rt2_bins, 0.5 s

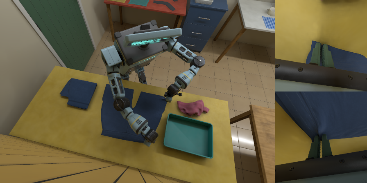R 668 -250 16, 0 0 -100, -52 85 0, 6. L 448 92 14, -1 0 -100, 68 -74 0, 6. Base. Camera 741 -423 1126, -40 25 -88, 49 87 3

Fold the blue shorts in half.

0 127 127 138 128 128 128 239 126 126 145 128 128 130 255 128 128 128
